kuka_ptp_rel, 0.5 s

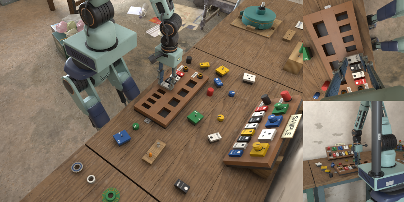R joints -1 18 9 135 -6 27 -75, 358 55 57, 0 0 -100, -100 -1 0, 45. Torso joints 347. Base. Camera 770 -602 777, -41 54 -74, 79 61 2

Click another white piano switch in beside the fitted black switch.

PTP_REL {A1 -0.43, A2 2.09, A3 -0.44, A4 -0.17, A5 -0.80, A6 -1.79, A7 0.72}
GRIP(33.7)
SET_torso({t1 -0.9})
